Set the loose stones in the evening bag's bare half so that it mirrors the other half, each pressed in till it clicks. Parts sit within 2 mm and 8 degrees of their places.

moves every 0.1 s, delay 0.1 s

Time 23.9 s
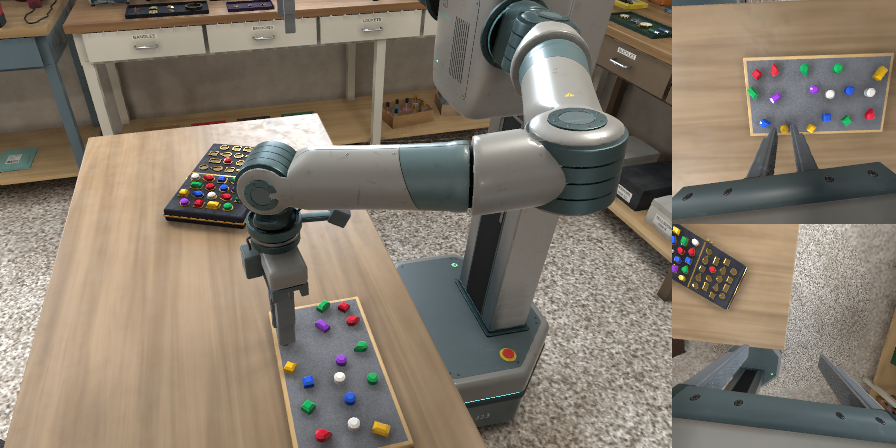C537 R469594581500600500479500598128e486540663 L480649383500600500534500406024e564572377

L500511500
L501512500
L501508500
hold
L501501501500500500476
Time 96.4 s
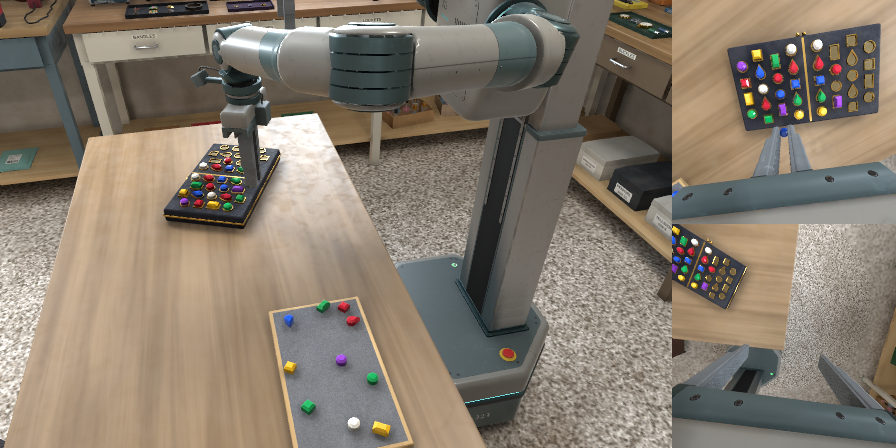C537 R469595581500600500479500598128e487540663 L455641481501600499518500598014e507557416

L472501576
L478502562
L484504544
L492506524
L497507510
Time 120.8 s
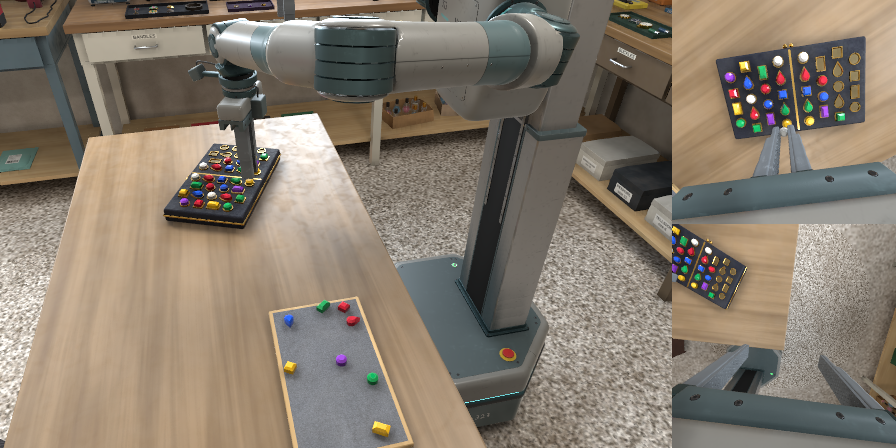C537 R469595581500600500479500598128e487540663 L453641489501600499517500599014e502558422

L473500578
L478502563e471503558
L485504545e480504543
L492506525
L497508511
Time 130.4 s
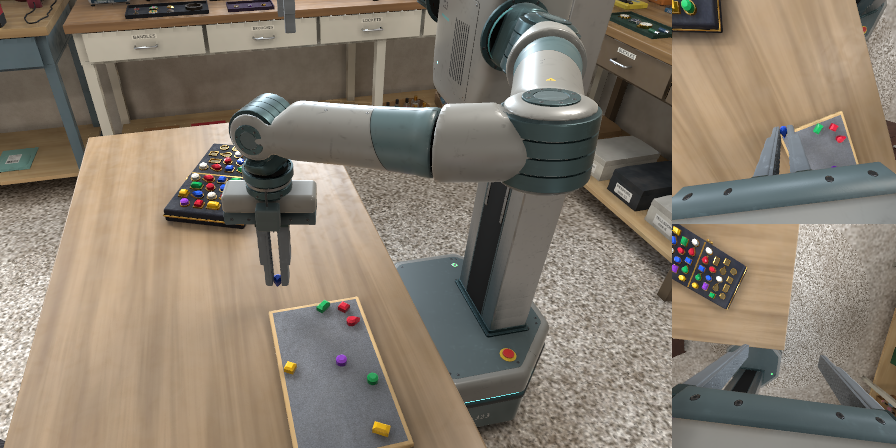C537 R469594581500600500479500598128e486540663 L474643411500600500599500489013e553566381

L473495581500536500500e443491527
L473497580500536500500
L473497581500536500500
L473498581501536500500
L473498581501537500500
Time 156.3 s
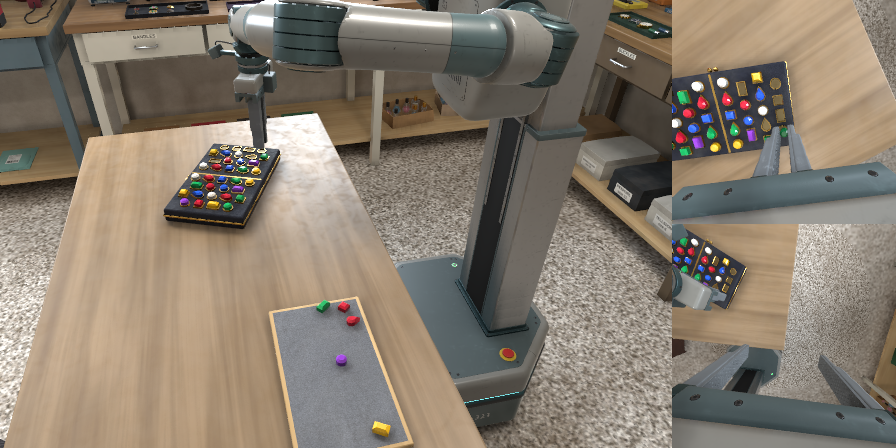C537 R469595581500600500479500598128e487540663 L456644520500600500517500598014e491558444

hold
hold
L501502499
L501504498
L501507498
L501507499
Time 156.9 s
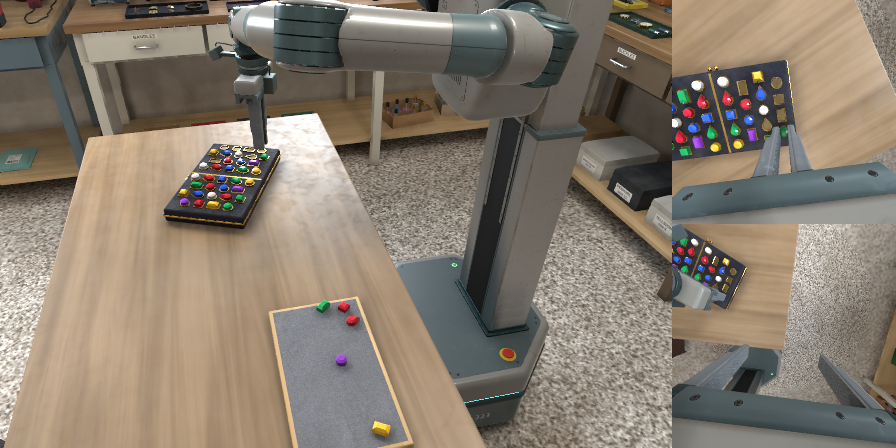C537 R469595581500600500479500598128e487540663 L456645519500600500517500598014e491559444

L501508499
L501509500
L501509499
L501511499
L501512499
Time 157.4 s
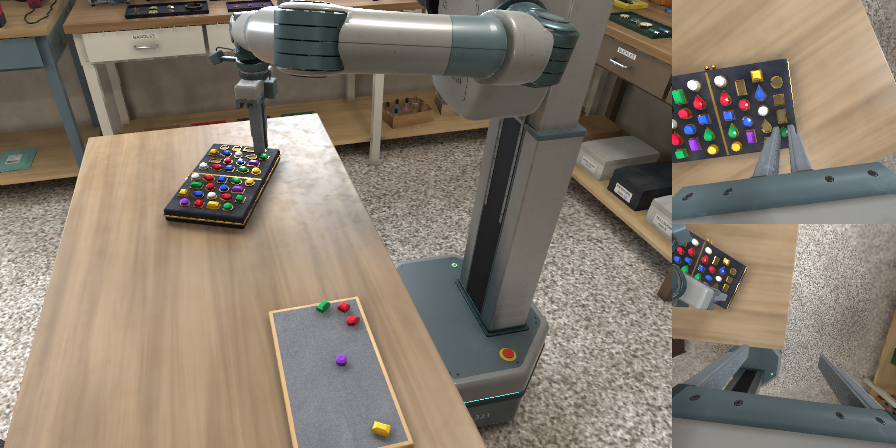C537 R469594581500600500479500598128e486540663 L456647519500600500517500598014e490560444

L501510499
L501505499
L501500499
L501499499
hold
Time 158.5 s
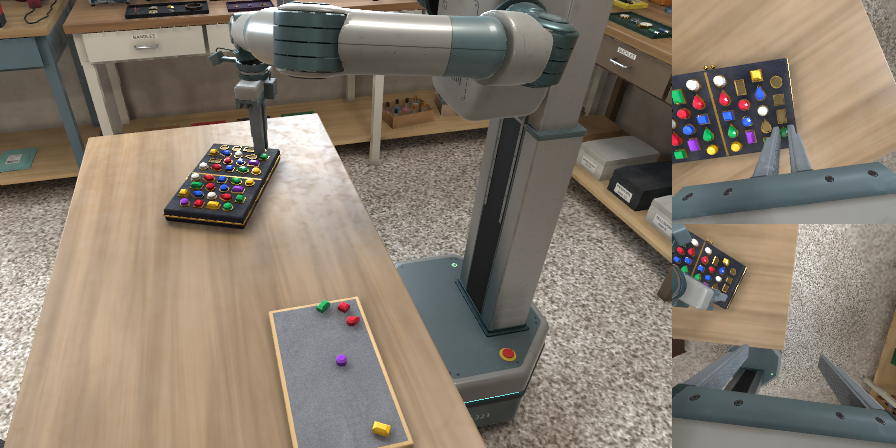C537 R469594581500600500479500598128e487540663 L456647519500600500517500598019e490560444

hold
hold
L501495499
L501487499
L503483495
L506485487
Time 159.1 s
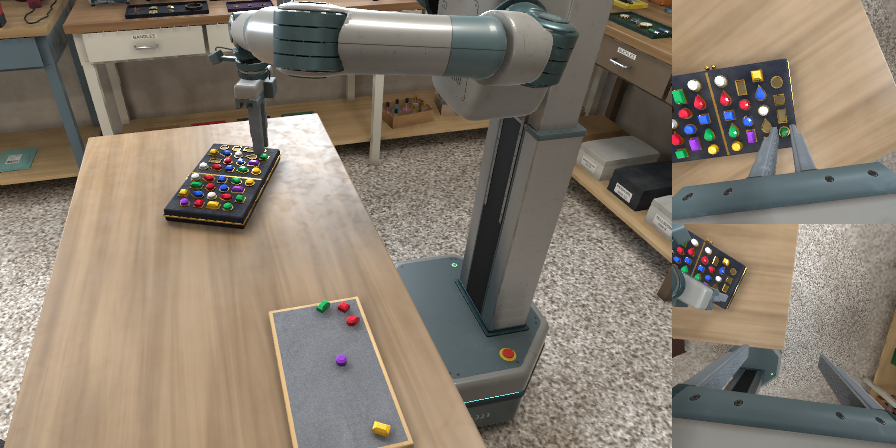C537 R469595581500600500479500598128e487540663 L456646519500600500517500598021e491559443

L511491470
L517495449500501500500
L523497432e532497440
L526498423500502500500e540497433
L528498420500502500500e545498434
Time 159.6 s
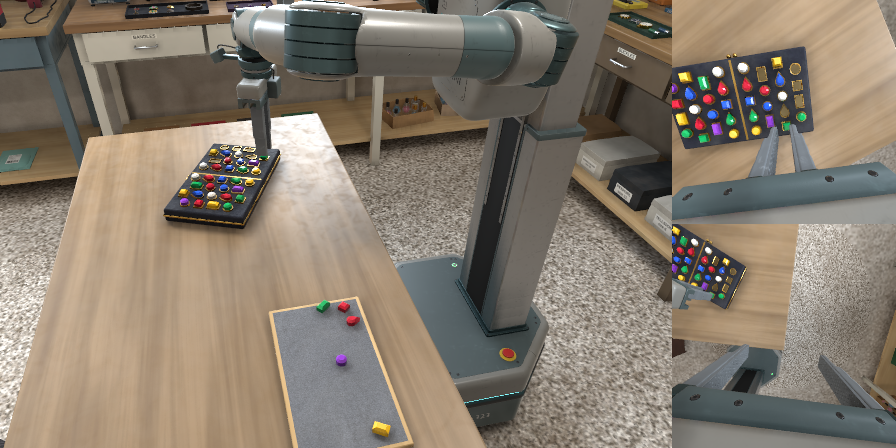C537 R469595581500600500479500598128e486540663 L461642503500600500518500598021e500556425

L528498421500502500500
L528499421
L528499421499502499500
L527499420e559506446
L528499420499502499500e562507450
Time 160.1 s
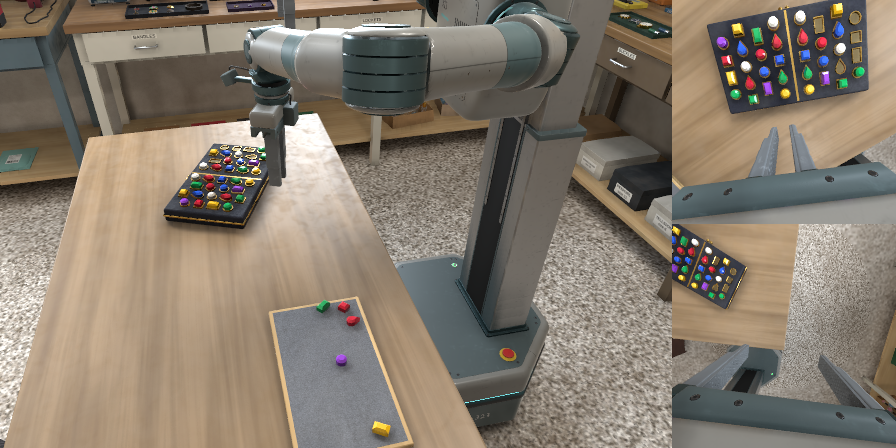C537 R469595581500600500479500598128e487540663 L472642471500600500521500598021e522558400

L528499420e564509454
L528500421500502500500e567509458
L528500421
L527500421499502500500
L527500421
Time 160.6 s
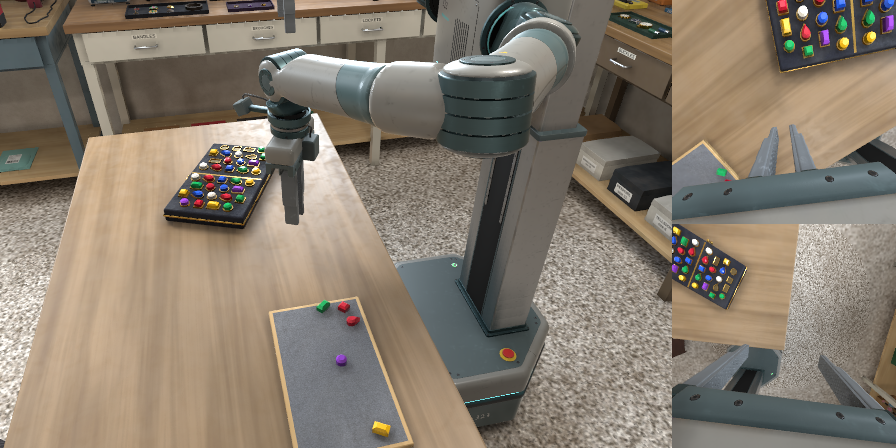C537 R469594581500600500479500598128e487540663 L482642440499600501523499597021e549562383

L527499421499502500500
L528499421e561514482
L528499421500502500500e555512487
L528499421e552511490
L527499421499502500500
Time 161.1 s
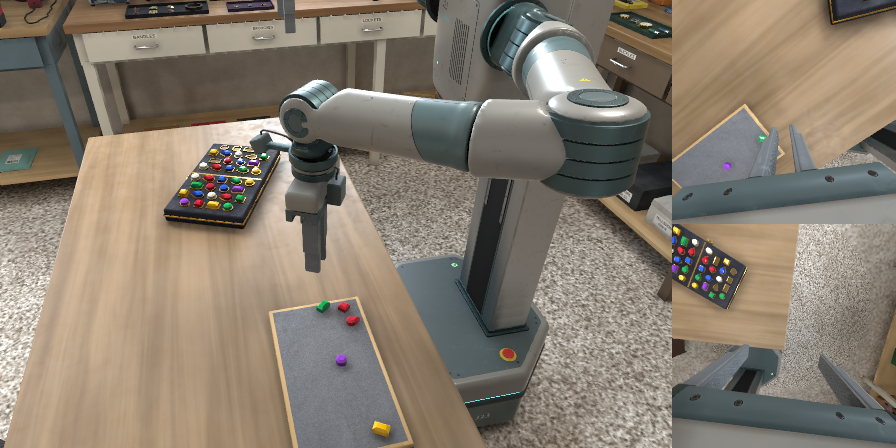C537 R469594581500600500479500598128e486540663 L493642408499600501526499597021e574567376

L527499421
L527499421499502500500
L528500421
L528500421499502499500
L528501422
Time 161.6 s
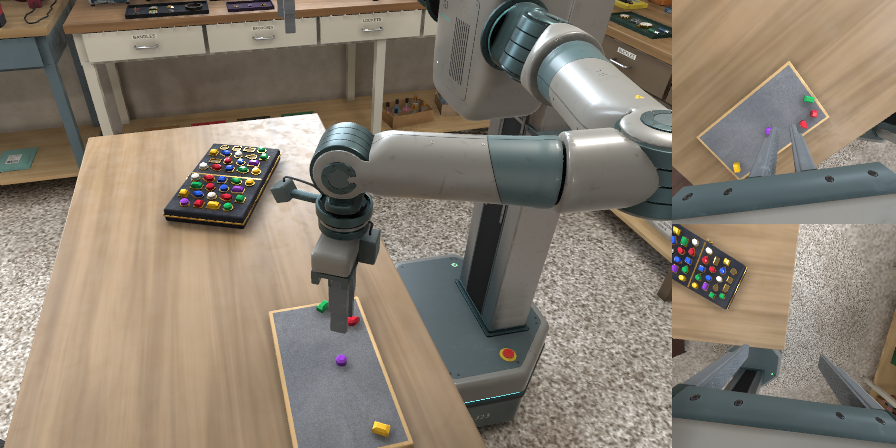C537 R469594581500600500479500598128e486540663 L503642376499600501528499596021e590572375

L527503423499502500500
L523507432
L518513447
L512516466
L506515483
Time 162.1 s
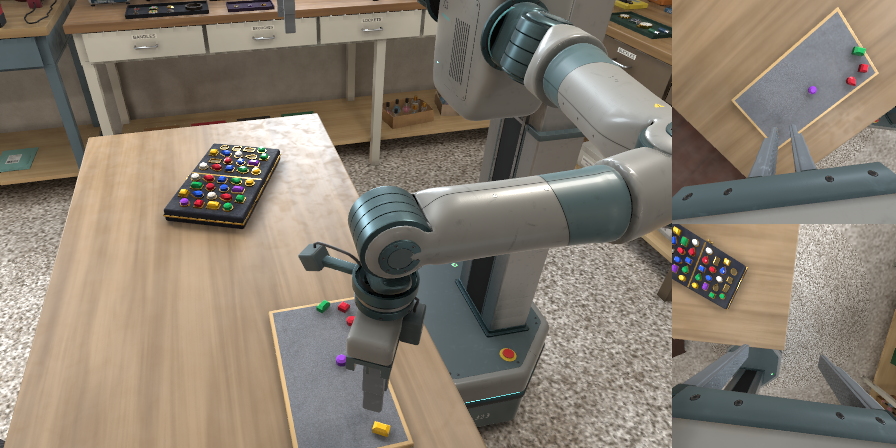C537 R469594581500600500479500598128e486540663 L513646349500600502530499595021e594574375

L502511494
hold
hold
hold
hold
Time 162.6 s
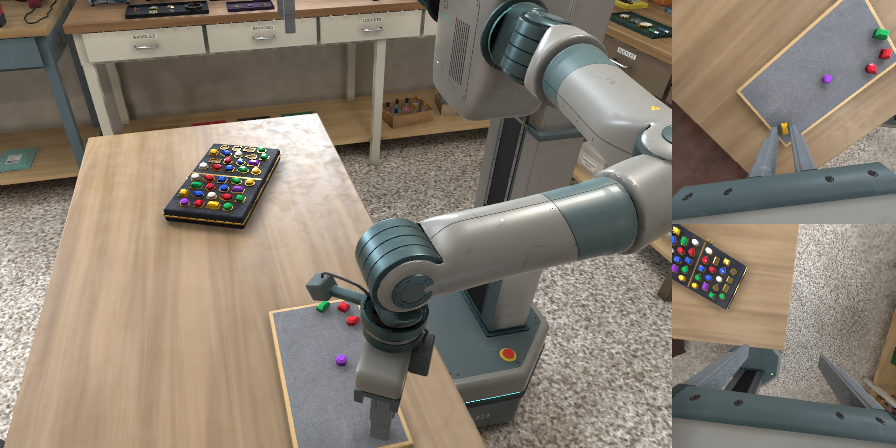C537 R469594581500600500479500598128e486540663 L514649346500600500530500595021e594575375

hold
hold
L501498502
L500498503
L500498503
L500498503
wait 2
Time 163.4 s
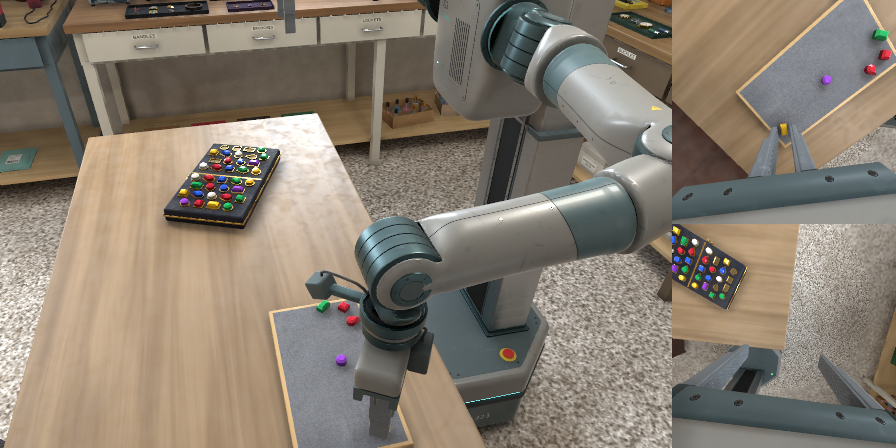C537 R469594581500600500479500598128e486540663 L513649346500600500530500595021e594575375

hold
L501505501
L501510501
L501511501
L500507501
L500503501
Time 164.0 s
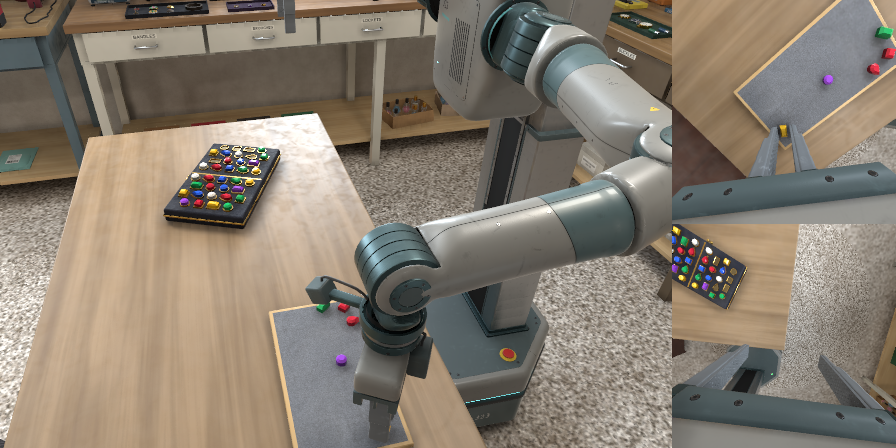C537 R469594581500600500479500598128e486540663 L514652346500600500530500595021e594575375

L500500501499500500479
L501499501
hold
hold
L501497501
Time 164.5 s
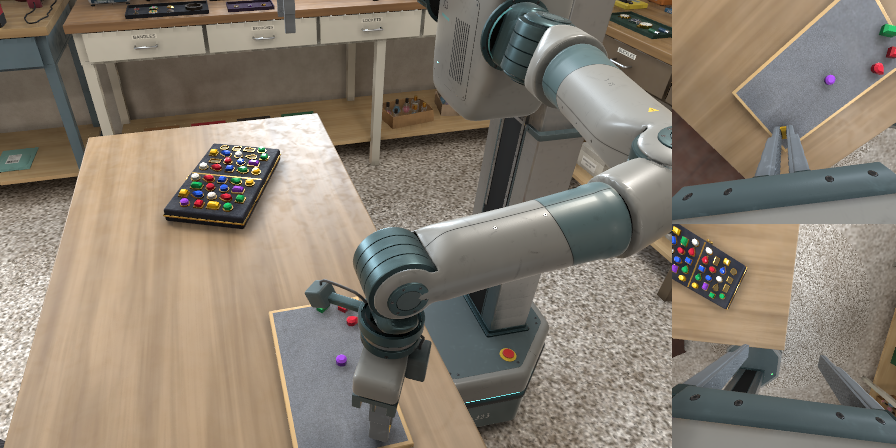C537 R469594581500600500479500598128e486540663 L513653346500600500530500595011e594575374

L501490501
L500481503
L497475510
L493473521e496493501
L486477541e493492501
L479482560500499500500e488491500
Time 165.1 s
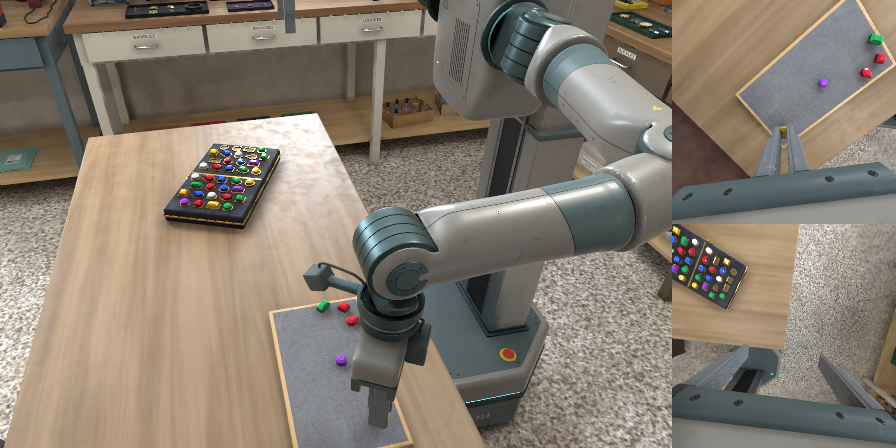C537 R469594581500600500479500598128e486540663 L512646350500600500530501595011e594574375

L474487574
L473491579501498500500
L472494581
L472496582501498500500
L472497582501498500500e457486504
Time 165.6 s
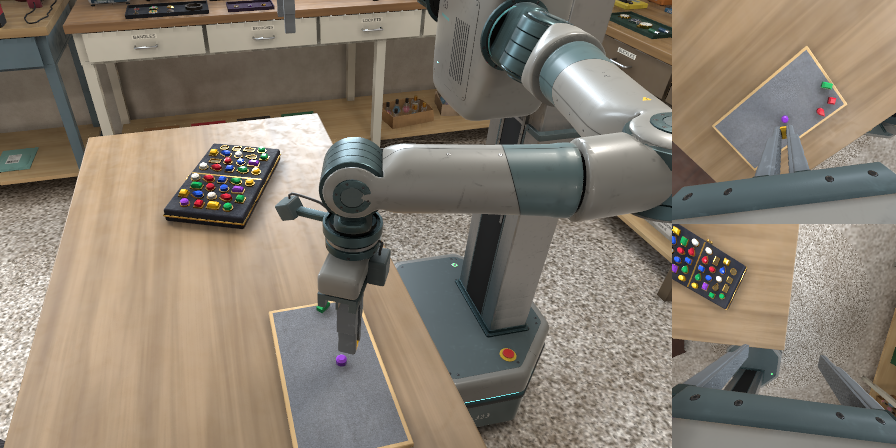C537 R469594581500600500479500598128e486540663 L501642378500600499528501596011e585571375

L472498582e452484506
L472498582501498500500e447482509
L472498582
L472498582501498500500
L472498582
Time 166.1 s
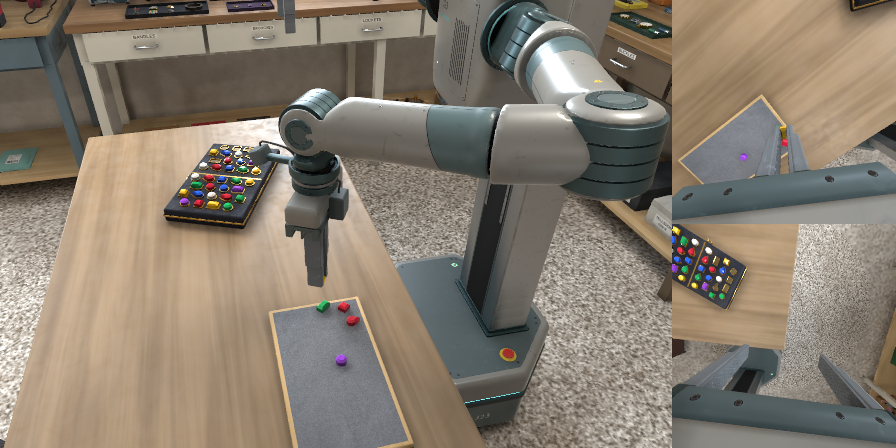C537 R469594581500600500479500598128e486540663 L489641410500600499526501597011e565564378

L472499582501498500500
L472499581e432488528
L472499581501498501500e432487533
L472499581e431487539
L472500581501498501500e432491543
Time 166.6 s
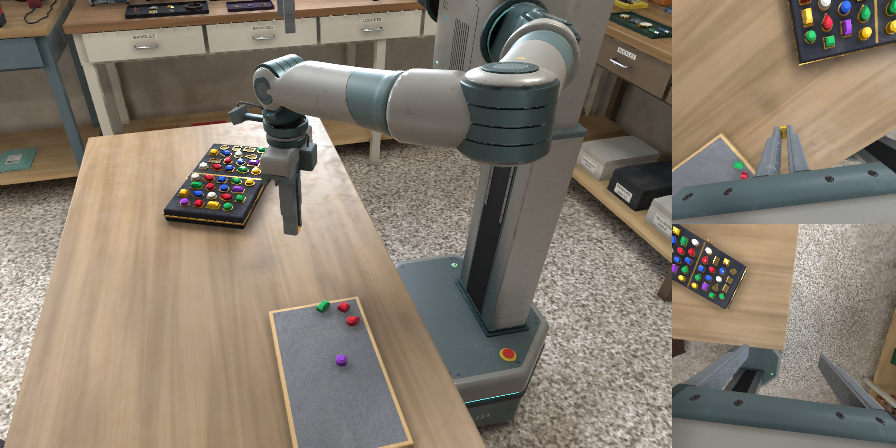C537 R469594581500600500479500598128e486540663 L478641442500600499523501597011e538559389

L472499581e433493548
L472499581501498500500e435494553
L472499581
L472499581500498500500
L472499581
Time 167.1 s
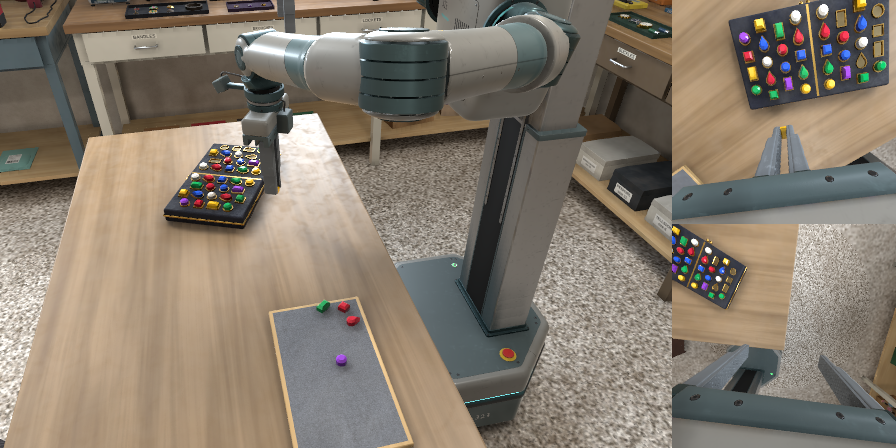C537 R469595581500600500479500598128e486540663 L466641474501600500521500598011e513556410

L472499581500498501500
L472499581e454501569
L472500580501498501500e459502570
L474501576e464504570
L479502562e473506558
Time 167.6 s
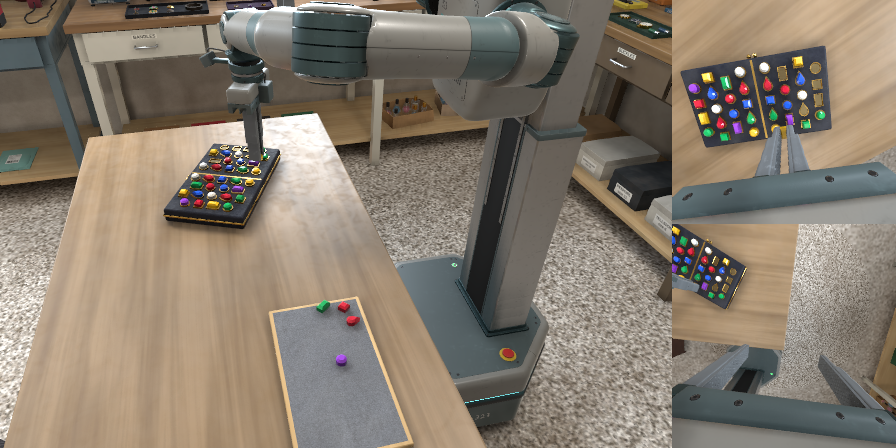C537 R469594581500600500479500598128e487540663 L454641506501600499518500598011e494556437

L485504544
L492506524
L497507510
L500506502
hold
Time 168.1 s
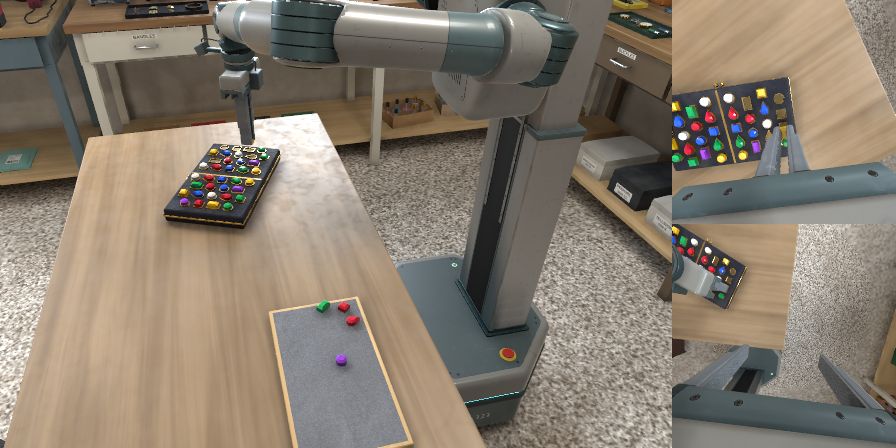C537 R469595581500600500479500598128e486540663 L449644521500600500518500598011e489559448

L501501500
hold
hold
hold
hold
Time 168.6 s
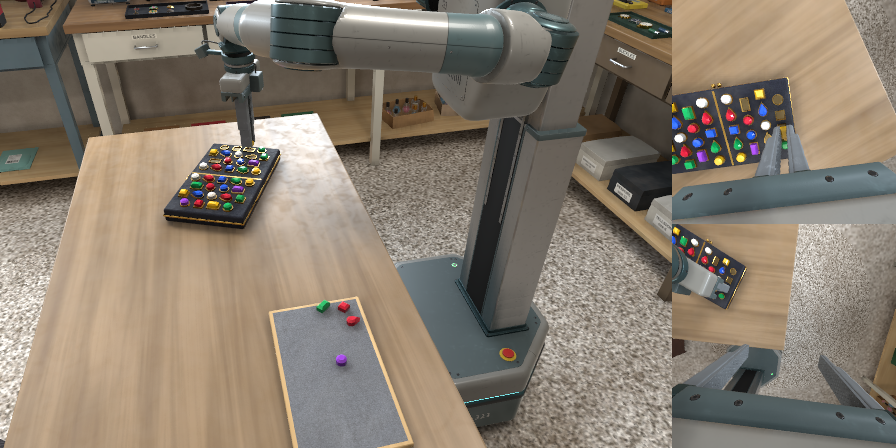C537 R469595581500600500479500598128e487540663 L449644521500600500518500598011e489559448

hold
L502499497
hold
L502499497
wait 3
L501502499500499500500
L501505499
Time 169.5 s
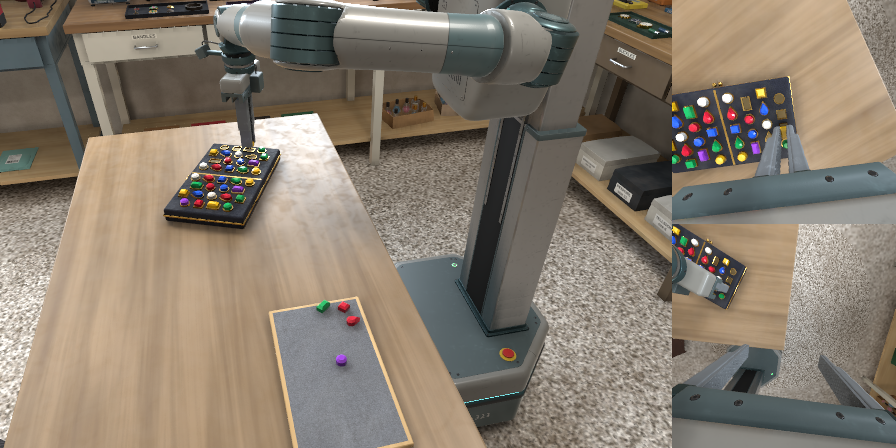C537 R469595581500600500479500598128e487540663 L449644520500600500518500598011e489559448

L501507499
L501508499
L501508499
L501509500
L501509499
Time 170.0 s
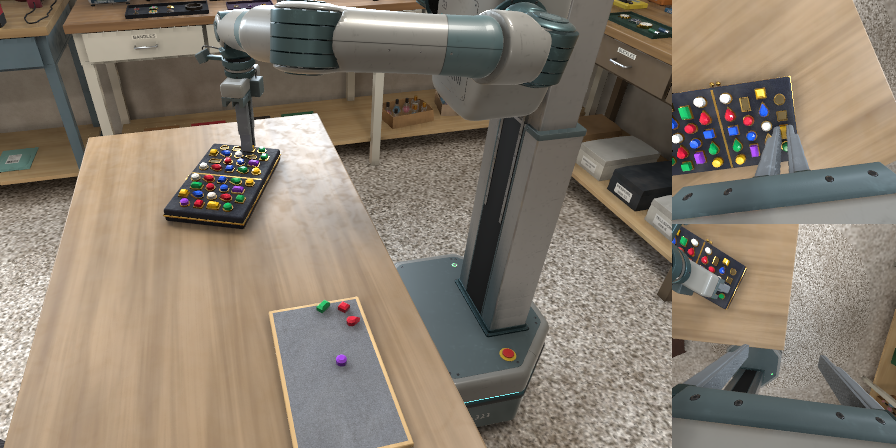C537 R469595581500600500479500598128e487540663 L449647520500600500517500599011e489561448

L501511499
L501512499
L502510499
L502505499
L502500499
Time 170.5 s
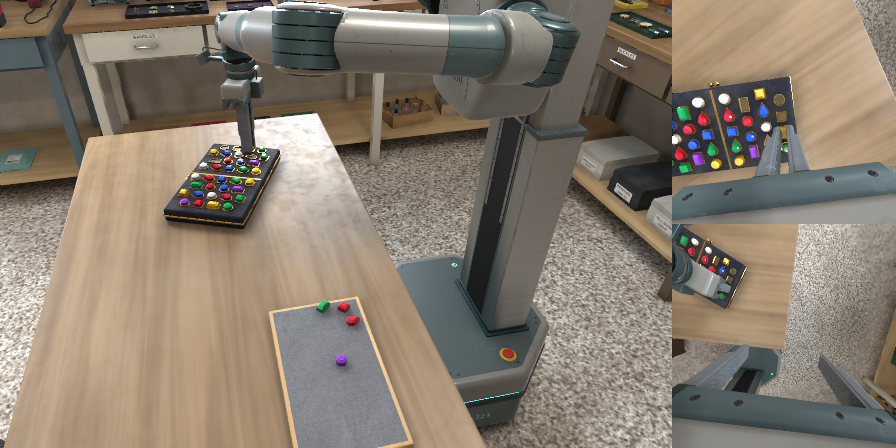C537 R469594581500600500479500598128e486540663 L449648520500600500517500599011e489561448

L502499499
hold
hold
hold
hold
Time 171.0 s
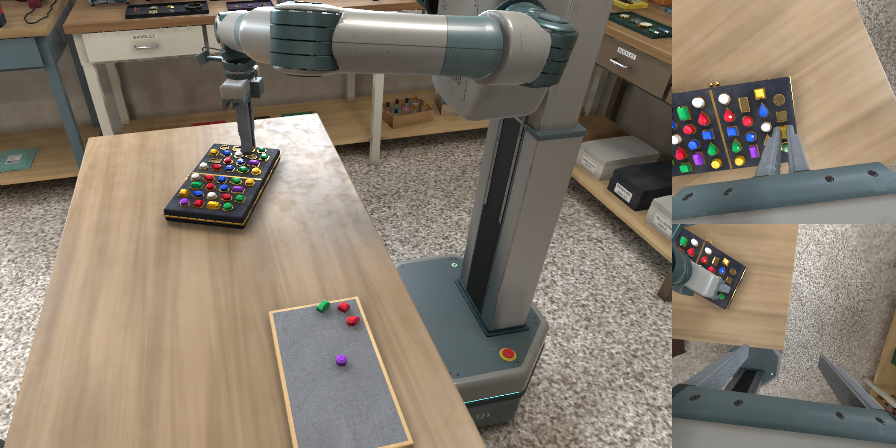C537 R469595581500600500479500598128e487540663 L449647520500600500517500599011e489561448

hold
L502499499500500500510
L502499499500500500506
hold
hold
L500495500
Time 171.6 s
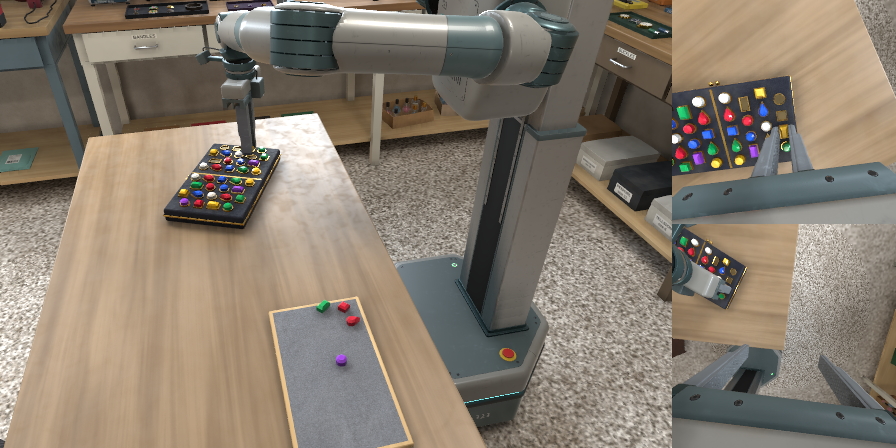C537 R469594581500600500479500598128e487540663 L449647520500600500517500599017e489561448

L501488500
L503484495
L507485486500501500500
L514490469500503500505
L522494449500505500500
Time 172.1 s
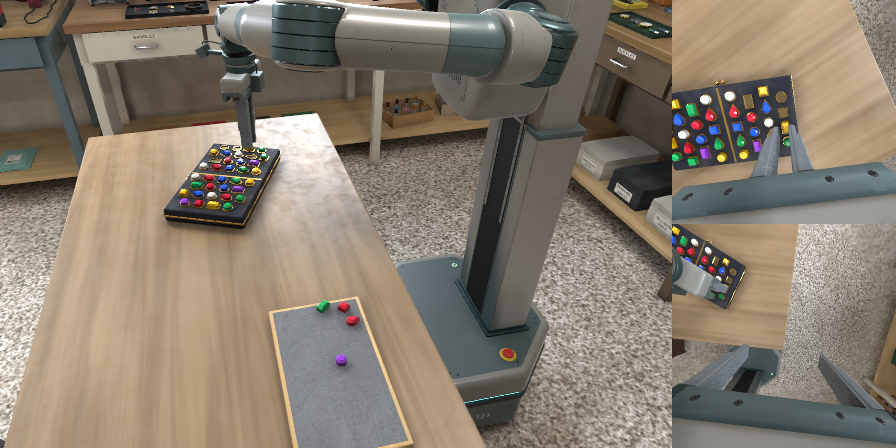C537 R469595581500600500479500598128e487540663 L450643517500600500518500598022e491558444

L530497433500507500500e531495437
L534498424500508500500e538496431
L536498422500508500500e543497432
L536498422500508500500
L536499422500508499500
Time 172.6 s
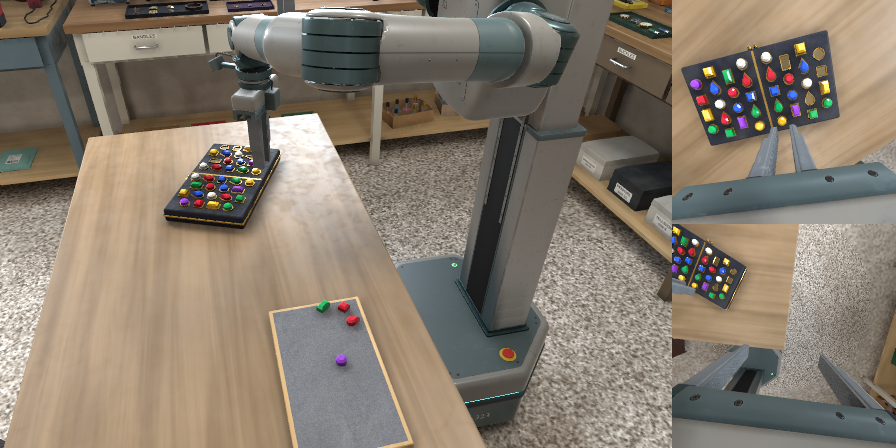C537 R469594581500600500479500598128e487540663 L462642489499600500528500596022e506556418

L536499421500508499500
L536499421500508499500e560504443
L536499421499507500500
L536499422499507500500
L537500422499507499500
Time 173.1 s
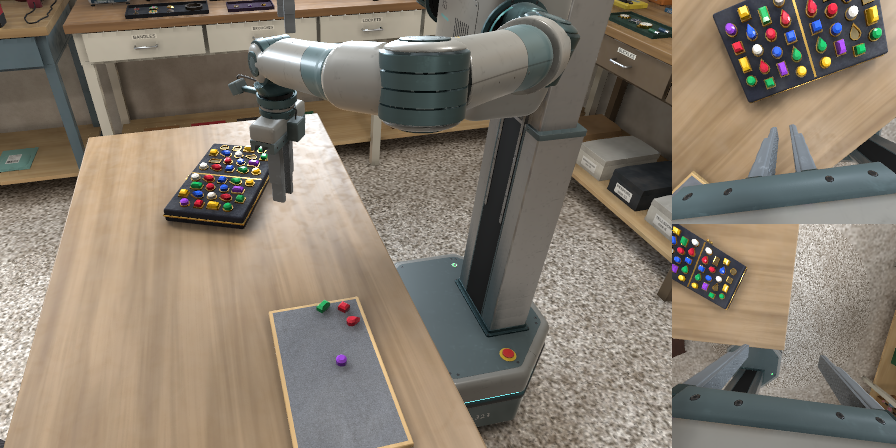C537 R469594581500600500479500598128e487540663 L476642457499600500538500592022e531558394

L536500422500508499500
L536500422500508499500e572513465
L536500422500508500500e572512471
L536500422499508500500
L536501422499508500500
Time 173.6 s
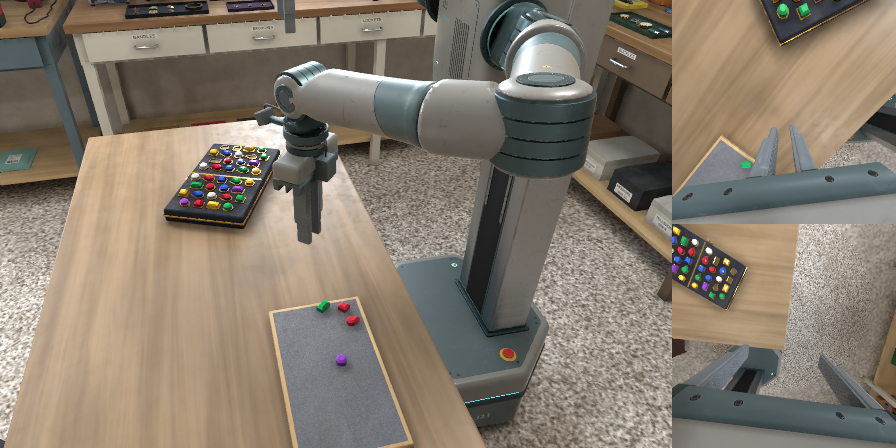C537 R469594581500600500479500598128e486540663 L490642426500600501548499588022e561564379

L535503423499508500500
L531508432499507499500
L524514448
L516517467499503500500
L509515484
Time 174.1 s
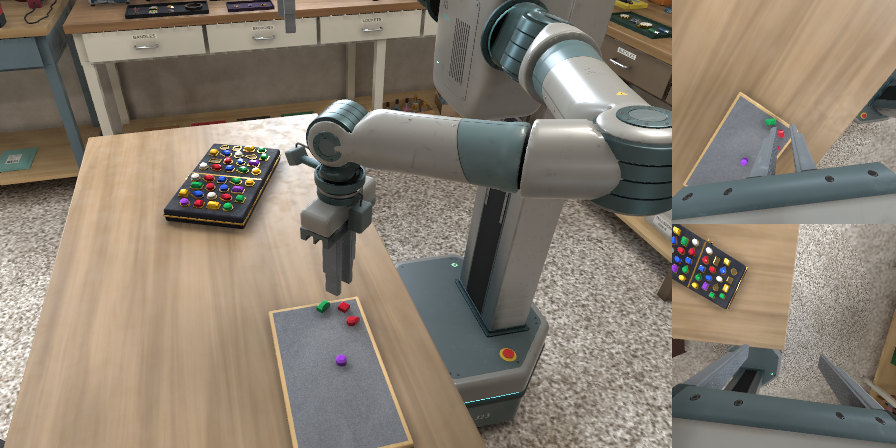C537 R469594581500600500479500598128e486540663 L501646401500600501555499583022e582571375

L504511494499501500500
hold
hold
hold
hold
hold
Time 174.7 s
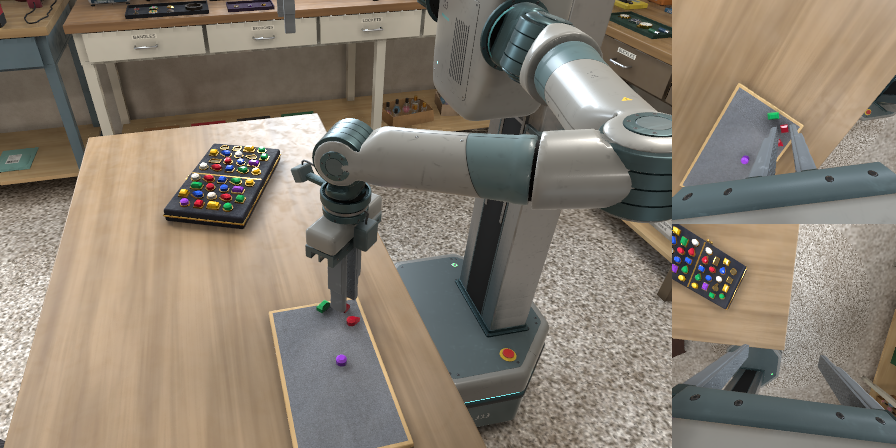C537 R469594581500600500479500598128e486540663 L502649399500600500556500583022e583572375

hold
L500498502
L500498503
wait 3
L500505501
L500511501500499500500
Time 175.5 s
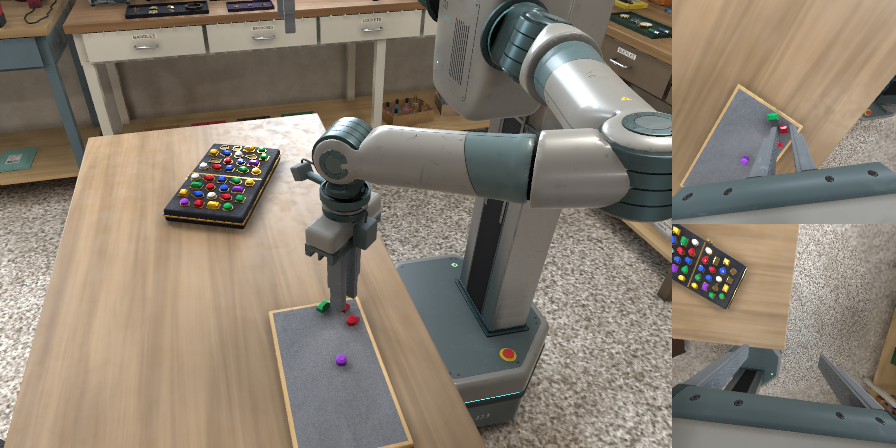C537 R469594581500600500479500598128e486540663 L502649400500600500556500583022e583572375

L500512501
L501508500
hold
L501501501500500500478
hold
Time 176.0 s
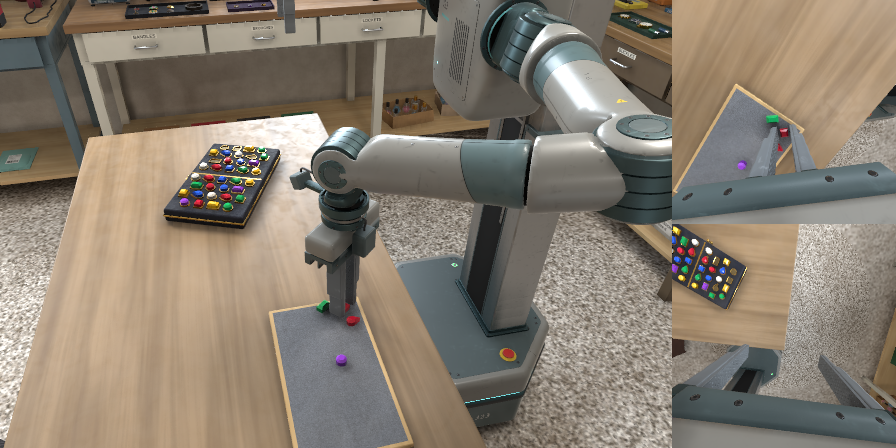C537 R469594581500600500479500598128e486540663 L502653400500600500555500583021e582573375

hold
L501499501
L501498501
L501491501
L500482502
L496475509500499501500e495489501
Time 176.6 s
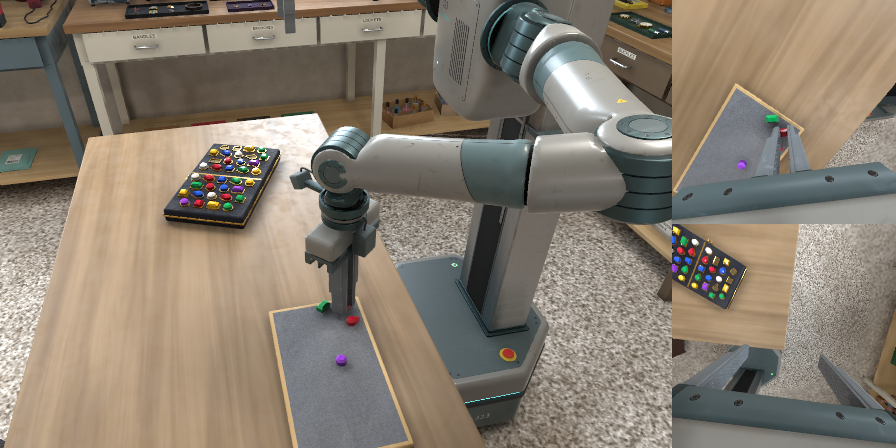C537 R469594581500600500479500598128e486540663 L502651400500600500555500583013e582572375

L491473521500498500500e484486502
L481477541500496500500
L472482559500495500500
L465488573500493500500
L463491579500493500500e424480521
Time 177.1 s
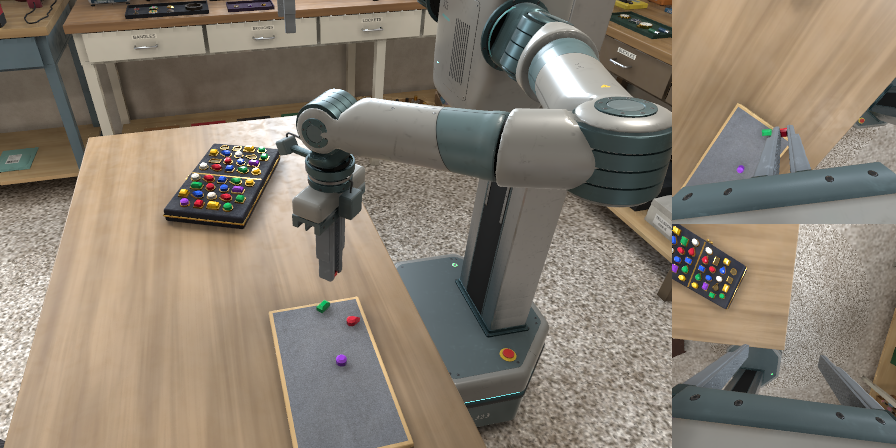C537 R469594581500600500479500598128e486540663 L494643416500600500551500586013e569566377

L462494581500492500500e421482526
L462495581501492500500e422482531
L463497581501492501500e423484537
L462498580501493501500
L463499580500493501500
